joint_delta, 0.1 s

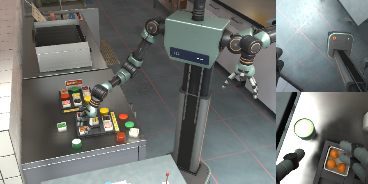R joints 7 24 88 9 -67 120, 559 -440 79, 45 -24 -86, -47 -88 0, 58, tips 0 -38 146, 12 37 147, -12 37 146. L joints 13 121 139 -60 77 -48, 315 327 442, 0 0 -100, 0 -100 0, 126, tips 0 75 145, 12 -74 147, -12 -74 147. Torso joints 890. Base. Camera 1633 475 1226, -74 -39 -55, -47 88 2

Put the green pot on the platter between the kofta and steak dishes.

R568476412509553403501t500500500i500501500m500501500 L500499500500501500500 B500500500
